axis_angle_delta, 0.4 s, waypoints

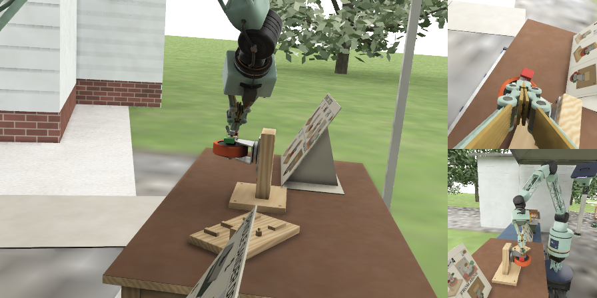R 930 246 216, 39 58 -71, 83 -56 0, 0. Base. Camera -33 -762 450, 66 72 -22, 74 -66 7

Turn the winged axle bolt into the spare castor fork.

position: -1.2 2.5 -0.1
base: 0.0 0.0 0.0
